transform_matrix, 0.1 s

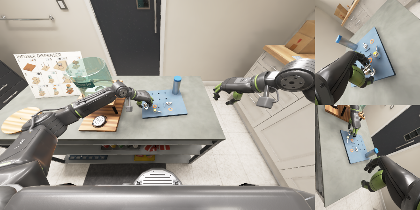R 412 -295 241, 13 -12 -98, 70 71 0, 32, tips 15 23 124, 23 70 125, 6 71 125, -10 40 66, -21 39 59. L 523 77 59, 18 1 -98, -31 95 -4, 38, tips 14 -20 124, 24 -73 125, 7 -74 125, -10 -40 66, -22 -39 60. Base. Head 0 52. Camera 99 -1 600, 62 0 -78, 0 -100 0
right matrix: -0.700 0.702 0.127 0.412 0.691 0.712 -0.124 -0.295 -0.178 0.001 -0.984 0.241; gripper: 0.032; thumb: 0.015 0.023 0.124; index: 0.023 0.070 0.125; middle: 0.006 0.071 0.125; ring: -0.010 0.040 0.066; little: -0.021 0.039 0.059
left matrix: -0.934 -0.309 0.178 0.523 -0.312 0.950 0.012 0.077 -0.173 -0.044 -0.984 0.059; gripper: 0.038; thumb: 0.014 -0.020 0.124; index: 0.024 -0.073 0.125; middle: 0.007 -0.074 0.125; ring: -0.010 -0.040 0.066; little: -0.022 -0.039 0.060
base: 0.000 0.000 0.000
head: 0.001 0.899

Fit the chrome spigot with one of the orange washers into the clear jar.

right matrix: -0.700 0.702 0.128 0.411 0.691 0.712 -0.126 -0.295 -0.179 0.001 -0.984 0.241; index: 0.024 0.071 0.125
left matrix: -0.934 -0.308 0.180 0.525 -0.311 0.950 0.011 0.077 -0.174 -0.045 -0.984 0.049; thumb: 0.015 -0.020 0.124; little: -0.021 -0.039 0.060
head: 0.000 0.898
